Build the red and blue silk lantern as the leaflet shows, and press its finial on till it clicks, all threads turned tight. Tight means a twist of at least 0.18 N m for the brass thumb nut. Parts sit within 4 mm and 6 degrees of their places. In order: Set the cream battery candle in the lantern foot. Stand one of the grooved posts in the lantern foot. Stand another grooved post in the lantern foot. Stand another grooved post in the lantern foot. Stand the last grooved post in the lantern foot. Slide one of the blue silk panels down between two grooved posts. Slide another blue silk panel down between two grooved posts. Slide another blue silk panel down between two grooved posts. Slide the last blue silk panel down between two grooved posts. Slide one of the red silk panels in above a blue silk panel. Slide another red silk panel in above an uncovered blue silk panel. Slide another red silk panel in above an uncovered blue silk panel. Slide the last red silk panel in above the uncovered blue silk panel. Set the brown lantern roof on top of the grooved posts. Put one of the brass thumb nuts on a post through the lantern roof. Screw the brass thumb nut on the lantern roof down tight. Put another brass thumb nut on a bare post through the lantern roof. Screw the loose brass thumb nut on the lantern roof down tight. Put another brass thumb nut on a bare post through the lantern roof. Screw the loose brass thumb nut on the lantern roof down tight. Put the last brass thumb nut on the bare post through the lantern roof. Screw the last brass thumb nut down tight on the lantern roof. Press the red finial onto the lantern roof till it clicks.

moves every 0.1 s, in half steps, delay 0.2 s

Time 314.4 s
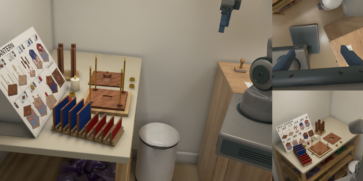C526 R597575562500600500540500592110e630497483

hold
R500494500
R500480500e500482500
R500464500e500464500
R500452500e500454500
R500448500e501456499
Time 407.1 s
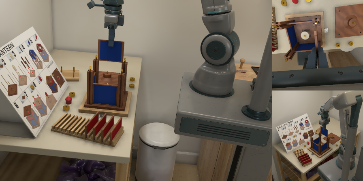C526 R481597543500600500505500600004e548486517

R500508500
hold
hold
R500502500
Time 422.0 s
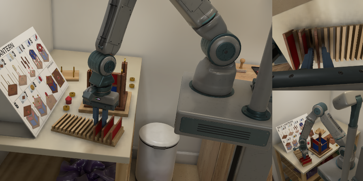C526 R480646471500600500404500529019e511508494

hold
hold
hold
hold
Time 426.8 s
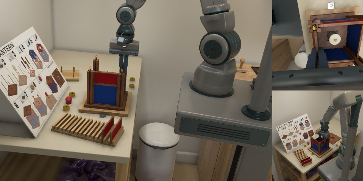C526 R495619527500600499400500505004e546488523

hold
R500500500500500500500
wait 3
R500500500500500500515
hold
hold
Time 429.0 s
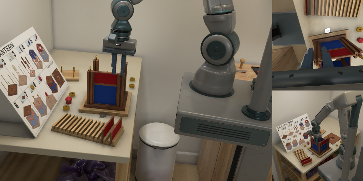C526 R491611498500600500401500517019e550485511

R485572399500512500500
R488572416499510501500
R490568434499508501500
R494554462
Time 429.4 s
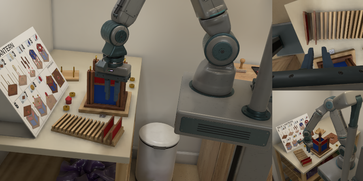C526 R488625476500600500403500525019e532492503

R496538480
R500520494500502500500
hold
hold
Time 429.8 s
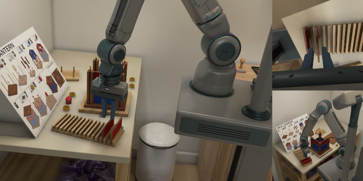C526 R487636468500600500404500528019e521500495

hold
hold
R499510501
R501522501
R501534501
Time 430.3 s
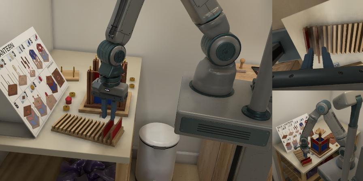C526 R487636468500600500404500529019e520500494

R500540500
R500534500
R500524500
R500512500
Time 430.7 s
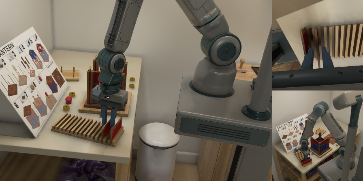C526 R487644469501600500404500529019e516504492

hold
hold
R500500500499498501481
hold
R500500500500500500500
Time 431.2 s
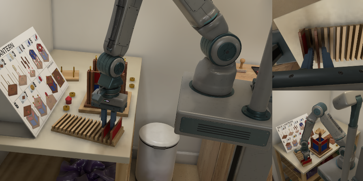C526 R487646468500600500404500529019e514506490

hold
hold
hold
R500482500
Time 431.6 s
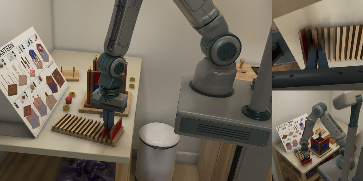C526 R487646468500600500404500528004e514506490

R500460503
R499432510
R494412521500498500500
R485400543500496500500
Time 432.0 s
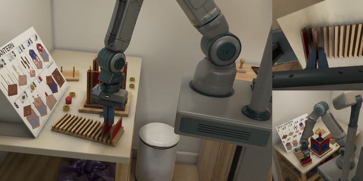C526 R487641469500600500404500528004e516504492

R479400565499492499500
R473404579499490499500
R471410588500490500500
R468418593500490500500
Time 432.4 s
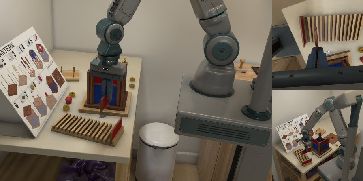C526 R484620479500600499403500524004e530493504

R466426599500490500500
R463436608501488499500
R462448612501488499500
R459462615500488500500
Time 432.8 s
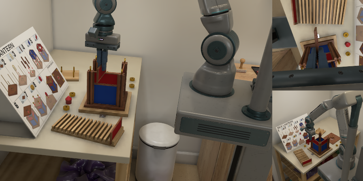C526 R477604496500600499402500518004e542488513

R461478613500486500500
R468512593500488500500
R479544565
R490552532501498501500
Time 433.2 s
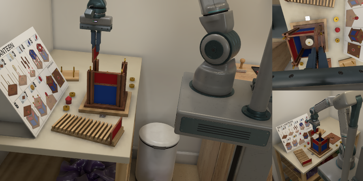C526 R468596523500600499400501507004e543489521

R496540510501498501500
R501520499
hold
hold
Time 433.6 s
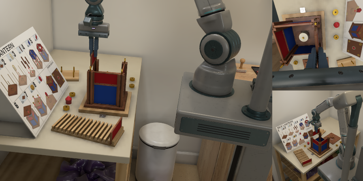C526 R466605529500600499400500505004e537494527

hold
R499502499
R499504499
R499506499
R499510499
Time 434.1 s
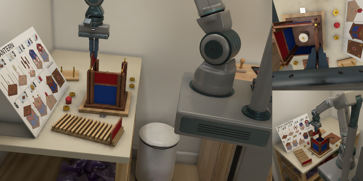C526 R466605529500600499400500505004e536494527

R500512500
R500512500
R500510500
R500510500
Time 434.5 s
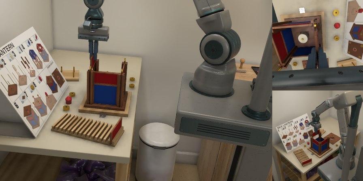C526 R465608529500600499400500505004e535495528

hold
hold
hold
R500510500
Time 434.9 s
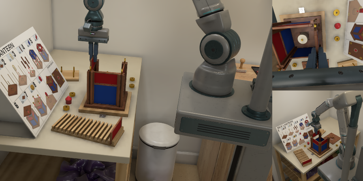C526 R465609529500600499400500505004e534495528

R500524500
R500538500
R500542500
R500536500
R500526500
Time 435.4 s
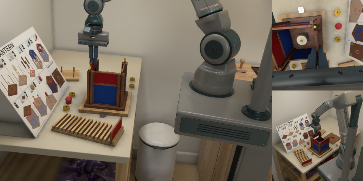C526 R465614529500600499400500505004e532497529

R503514500
hold
hold
hold
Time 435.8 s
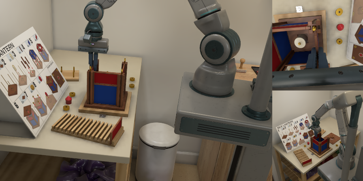C526 R465619529500600499400500505004e529499530

R500500500
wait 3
R500500500500500500515
hold
hold
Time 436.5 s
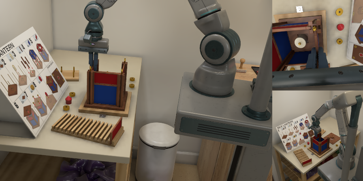C526 R466619529500600499400500505004e529499530

hold
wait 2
R500484500
R500466500
R503438497501502501500
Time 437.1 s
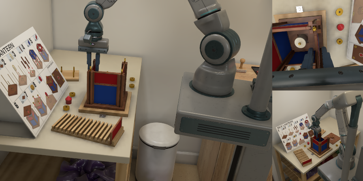C526 R466619529500600499400500505019e529499530

R508424486
R523438448500506500500
R539468411500510497500
R545500392501510499500
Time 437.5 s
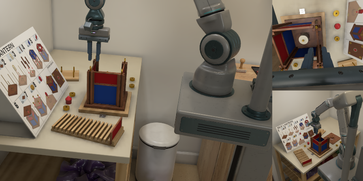C526 R467606526499600500400499506019e535494527

R547524393500512500500
R547542396499512499500
R545552398499510499500
R545558398500510500500
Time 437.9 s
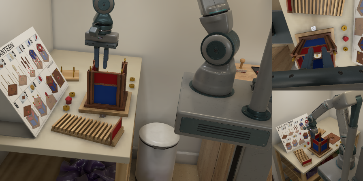C526 R477607504500600500401500515019e541489516

R546558401500510500500
R544560402499510501500
R541562405499510501500
R536564419499510499500
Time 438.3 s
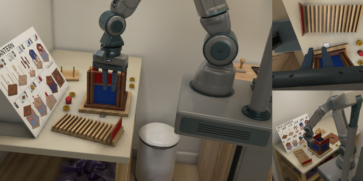C526 R487619483500600500402500522019e536490507

R527562438499508499500
R516550465
R508536483
R503518494
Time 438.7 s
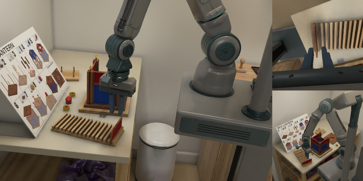C526 R494633467500600500404500528019e526496495

hold
hold
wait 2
R499510501
R500522503
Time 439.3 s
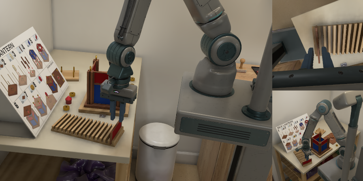C526 R495636466500600499404500528019e523498492

R500534500
R501540499
R500534500
R499524501
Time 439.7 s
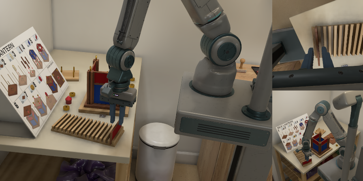C526 R494640466500600499404500528019e520501490

R500512500
R501504501
hold
R501500501500500500481
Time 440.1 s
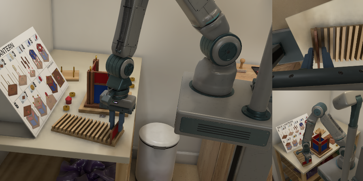C526 R494646466500600499404500528019e516504487

hold
hold
hold
hold
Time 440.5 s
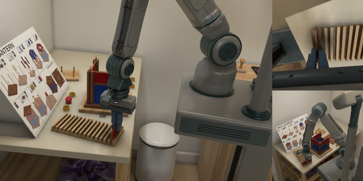C526 R495646466500600499404500528004e516504487

hold
R500480500
R499458501500502500500
R499432513500506500500
R497414527500512500500
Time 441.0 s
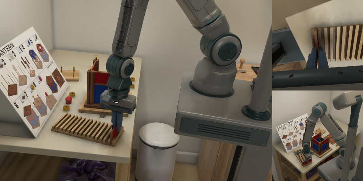C526 R494645466500600499404500528004e517503487

R492400550500524500500
R489396568500534500500
R489398580500540500500
R488404587500544500500
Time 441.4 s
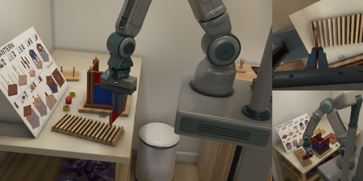C526 R493627472500600500407500537004e531493498

R485410593500546500500
R484418600500550500500
R483432610500554500500
R482446617500558500500
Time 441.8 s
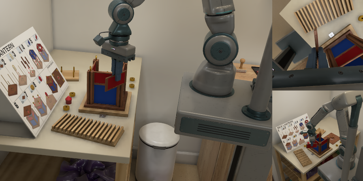C526 R490606490499600499424500564004e550484505

R479462623500560500500
R481478627501562499500
R480494628501564499500
R481508624500562500500
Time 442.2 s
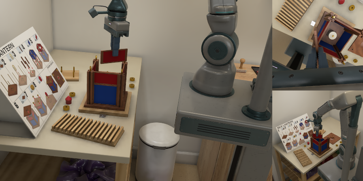C526 R486594514499600499457500590004e557483508

R485532595501548501500
R491552563501530501500
R495554528501514501500
R499542510
